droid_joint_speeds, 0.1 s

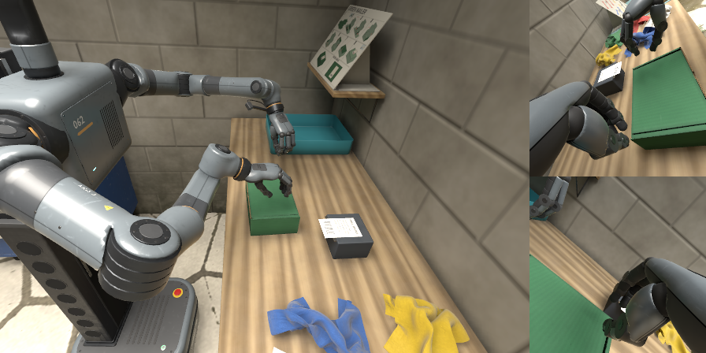R joints 67 42 -89 115 4 -72 98, 566 46 152, 39 7 -92, 90 19 40, 26, tips 18 24 123, 25 66 124, 6 68 124, -15 71 121. L joints 31 68 -25 102 97 -63 -33, 587 268 163, 3 -8 -100, -52 85 -8, 4, tips 17 -37 124, 24 -57 125, 6 -57 124, -14 -58 121. Torso joints 682. Base. Camera 497 -575 662, 4 80 -59, 100 -1 5

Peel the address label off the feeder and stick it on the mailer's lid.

[-0.10, 0.39, 0.00, -0.20, -0.54, 0.37, 0.30, 0.72, -0.007, -0.074, 0.015, -0.002, 0.052, 0.008, 0.000, 0.027, 0.008, 0.000, 0.000, 0.000, -0.65, 0.72, 0.41, 0.62, 0.04, 0.26, 0.57, 0.96, 0.000, 0.000, 0.000, 0.000, 0.000, 0.000, 0.000, 0.000, 0.000, 0.000, 0.000, 0.000, -0.002, 0.000, 0.000, 0.00]
